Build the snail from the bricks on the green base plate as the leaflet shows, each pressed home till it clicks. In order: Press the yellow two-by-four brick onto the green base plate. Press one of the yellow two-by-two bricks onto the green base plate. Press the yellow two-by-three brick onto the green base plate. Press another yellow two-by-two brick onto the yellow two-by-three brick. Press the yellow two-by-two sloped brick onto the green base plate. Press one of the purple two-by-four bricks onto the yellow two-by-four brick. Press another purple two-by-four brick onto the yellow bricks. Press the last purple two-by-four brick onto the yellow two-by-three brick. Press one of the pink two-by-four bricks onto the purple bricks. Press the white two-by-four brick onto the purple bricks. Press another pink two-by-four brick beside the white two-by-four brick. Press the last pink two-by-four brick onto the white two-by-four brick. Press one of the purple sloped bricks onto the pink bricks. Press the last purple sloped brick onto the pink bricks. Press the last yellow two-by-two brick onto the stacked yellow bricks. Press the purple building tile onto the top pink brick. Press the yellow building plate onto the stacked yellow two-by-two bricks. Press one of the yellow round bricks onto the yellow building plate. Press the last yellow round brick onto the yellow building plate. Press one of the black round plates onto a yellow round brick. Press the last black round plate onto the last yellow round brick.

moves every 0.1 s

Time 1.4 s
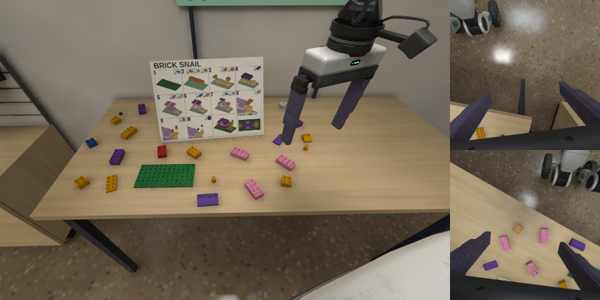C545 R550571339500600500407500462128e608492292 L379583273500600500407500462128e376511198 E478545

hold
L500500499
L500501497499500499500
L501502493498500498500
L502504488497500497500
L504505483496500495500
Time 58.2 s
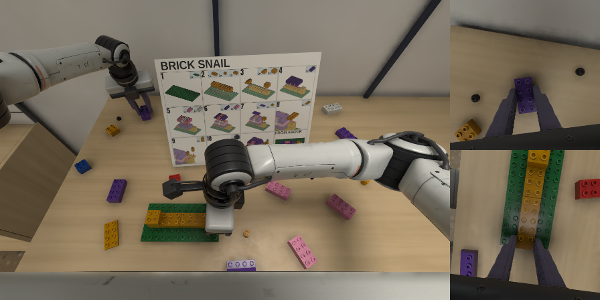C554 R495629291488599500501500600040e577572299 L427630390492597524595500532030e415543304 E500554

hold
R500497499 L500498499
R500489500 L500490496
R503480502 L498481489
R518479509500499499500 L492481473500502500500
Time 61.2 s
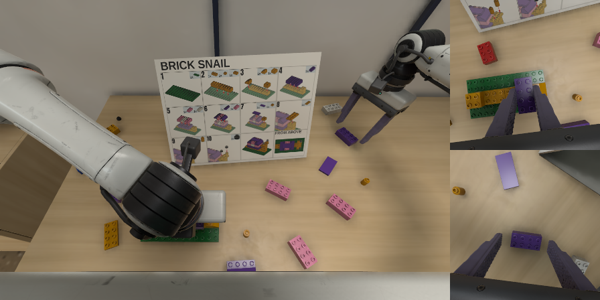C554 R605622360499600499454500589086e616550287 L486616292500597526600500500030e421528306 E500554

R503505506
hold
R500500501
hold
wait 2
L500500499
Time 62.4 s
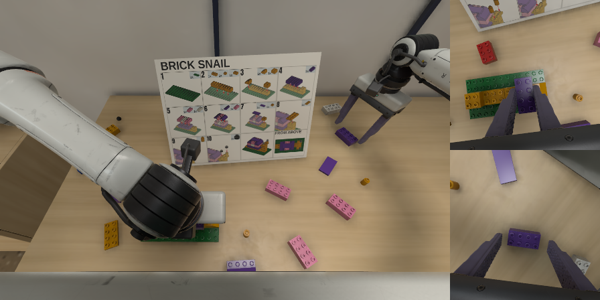C554 R605625361500600500454500589086e614551288 L486617292500597526600500500030e422529306 E500554

R500515498 L500514499
R500512499 L500513500
R500508500 L500509500500500500500
R500505500500501500460 L500505500
R500503500500501500460
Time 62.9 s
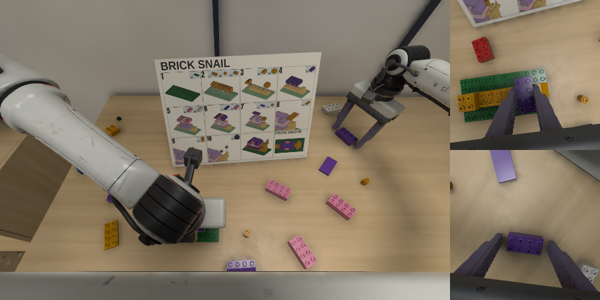C554 R605630361500600499454501589086e614553287 L486622291500597526600500500030e423532307 E500554

R500501500500500500460 L500501499
L501500500
R500500500500500500460
R500500500500500500490 L500500501
R500500500500500500490 L499500501
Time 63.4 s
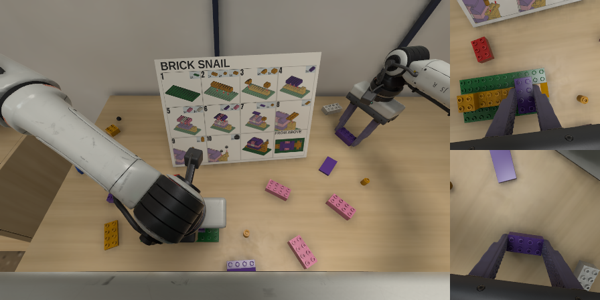C554 R605630361500600499454500589062e614553287 L486622291500597526600500500030e423532307 E500554

R500500500500500500490 L499501500
L499501499
L500503499
L500506500
L500508500
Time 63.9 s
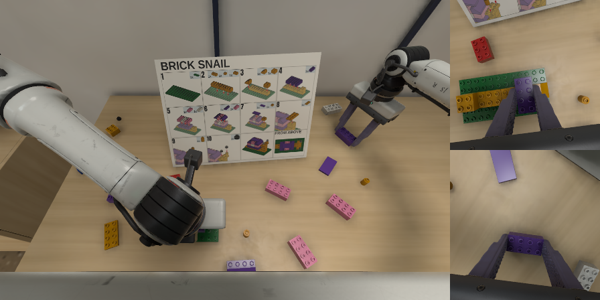C554 R605630361500600500454500589062e614554287 L486623292500597526600500500030e423533307 E500554

L500509500
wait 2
L500504500
L500502500500500500510
L500501500500500500509
hold
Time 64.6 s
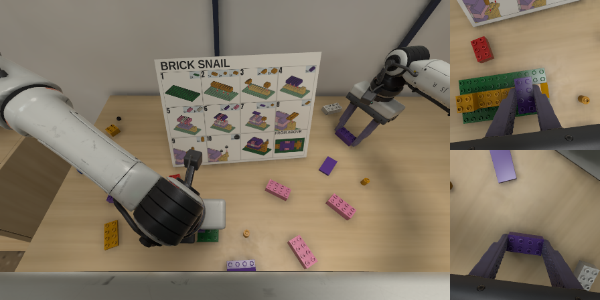C554 R605630361500600499454500589062e614553287 L486623291500597526600500500034e423533307 E500554

hold
R499498500 L500498500
R498489497 L500489500
R494480492 L497479502
R484480479500502500500 L484475510498502500500
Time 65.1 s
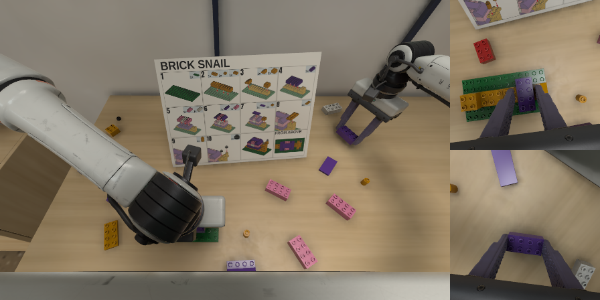C554 R604626359500600500454500589062e616552286 L485619292500597526600500500039e421530306 E500554

R473486467500504500500 L470477519496503500500e450475478
R467491460500504500500 L462482523495504500500
R463495459499505501500 L460487525495505501500
R459497462498506501500 L458490527495505501500
R456498466498505501500 L457491527495505501500
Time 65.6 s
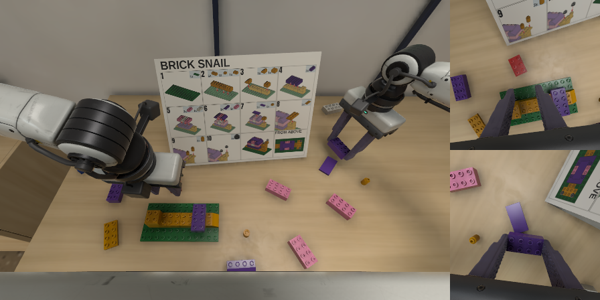C554 R586620340501600501462500593062e625551276 L466609304501598518600500492039e392522290 E500554

R453497469499505501500 L457491527495505501500
R451497472499505501500 L457491527495505501500e475498471
R450497475499505500500 L457491527495505502500
R449497477499506500500e483503520 L457491527495505502500
R449497479499506501500e480505521 L457492527495505501500
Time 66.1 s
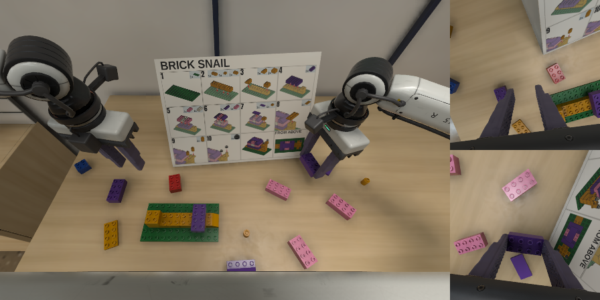C554 R559619325501600500472500596062e620553281 L442604319501600507599500483039e378522275 E500554

R449497479499505501500 L458493527496505501500
R450497479500505500500 L462495524496504502500
R450497479500505500500 L468498519497503502500
R449496479499505501500 L478501514
R449496479500505501500 L487503509500501501500
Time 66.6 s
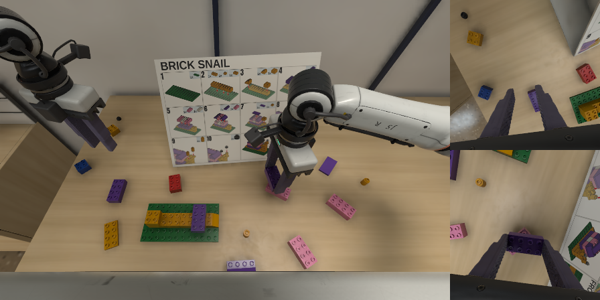C554 R534617315501600500481500598062e603558294 L424602330501600500597499477039e376524272 E500554

R449497479500505500500 L494503504
R450497479500506500500 L498502501
R449496479500506501500e455493519
R449496479500505501500e453490517
R449497479500505501500
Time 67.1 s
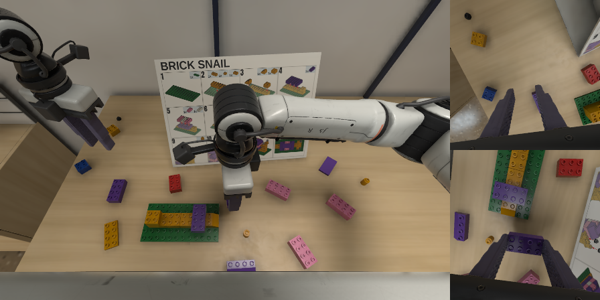C554 R503615302501600500492500600062e577558305 L422603331500600500597500476039e377524272 E500554

R450497479499505501500
R454498481500505501500e454489505
R460500483500504501500e461487503
R470503487
R479505491
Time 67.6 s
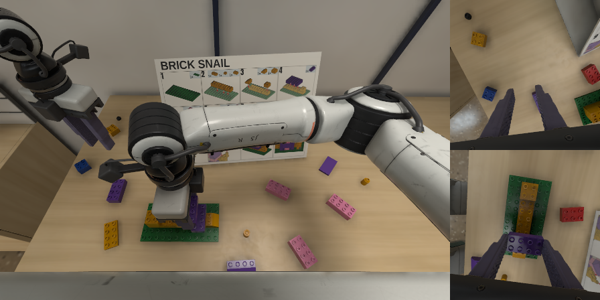C554 R481615292500600499500501600062e554555307 L422603331500600500597500476039e377524272 E500554

R488504495
R495502498
R499501500
hold
hold
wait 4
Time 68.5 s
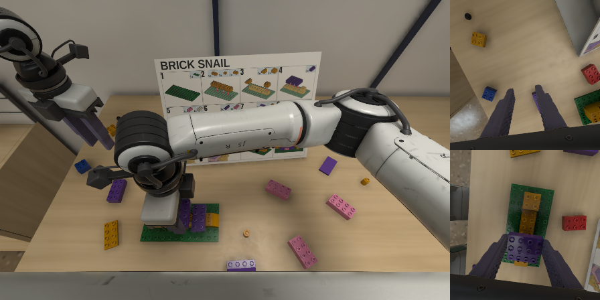C554 R477616291500600499500501600062e551556306 L422603331500600500597500476039e377524272 E500554

R500506500500501500500
R501512500
R501514500
R501513500
R501509501
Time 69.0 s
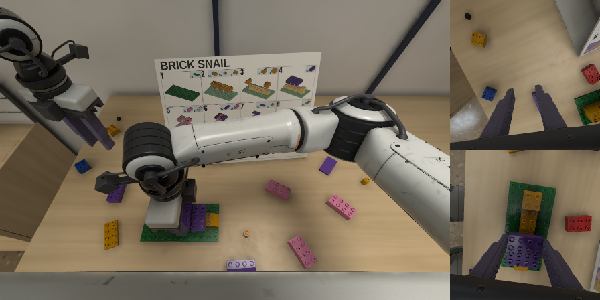C554 R478622291500600499500501600062e551558305 L422603331500600500597500476039e376524272 E500554

R501505501
hold
R500501500
hold
R499500499
R500500498
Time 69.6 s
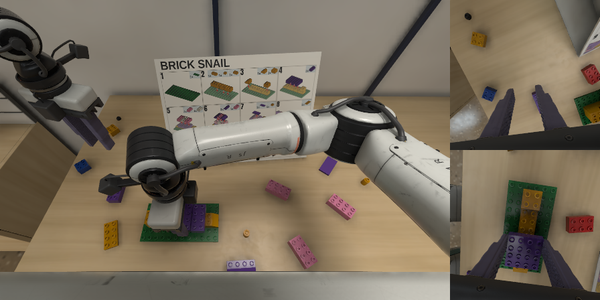C554 R478623291500600499500501600062e551559305 L422603331500600500597500476039e376524272 E500554

R501500499
hold
R501501502
R500503501
R499506500
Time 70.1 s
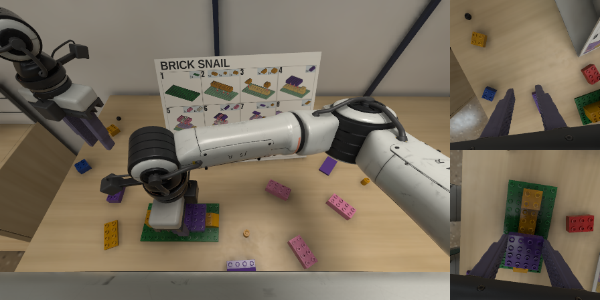C554 R478623291500600499500501600062e552559305 L422603331500600500597500476039e376524272 E500554

R499508499
R499509499
R499508499500500500500
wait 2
R500504499
R500501500500500500510
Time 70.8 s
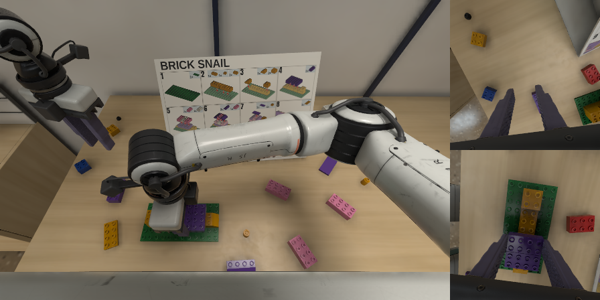C554 R478624291500600500500500600062e552559305 L422603331500600500597500476039e376524272 E500554

R500501499500500500509
hold
R500500500
R500498500 L500499499500501500540
R500488500 L500497497500504500540
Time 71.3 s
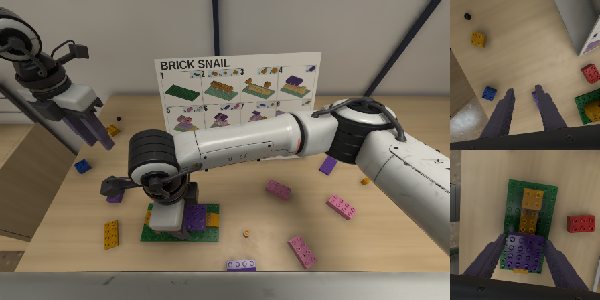C554 R478623291500600500500500600071e552559305 L422603331500600500597500475041e376524272 E500554

R504479501500501500500 L501495495500508500540
R521480502500504500500 L502499492500512500534
R539486504500508500482 L503504490499516500500
R549493505499511499500 L503508489499518500500
R551498505499512499500 L502509489500518500500
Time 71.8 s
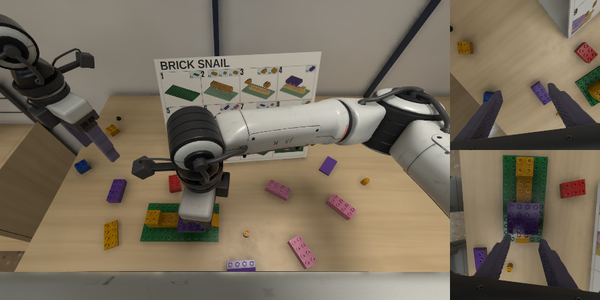C554 R492615292500600500511500599053e566556307 L423603327500600500588500453086e375525270 E500554

R552502505500513499500 L502510489500518500500e496501494
R552503505500513499500 L502510490500518500500e498499496
R552503505500513500500 L502510491500518500500e499502498
R552503504499513500500 L502511490500518500500
R552503504499512499500 L502511490500518500500
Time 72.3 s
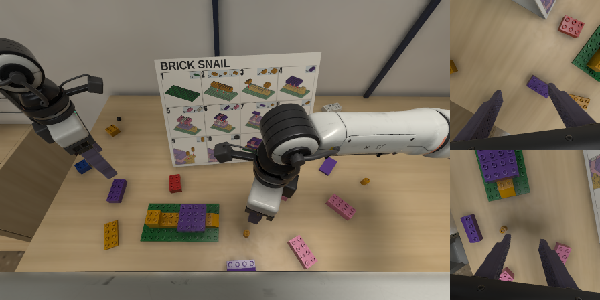C554 R524617295499600500537501593053e596556299 L424610321500600500564501423086e373527267 E500554

R553504505500512499500 L502511490500518500500
R553504505500513499500 L502511490499518500500
R552503505500513499500 L502510491500518500500
R552503505500513499500 L502511491500518500500
R551503505500513499500 L502512491500519500500
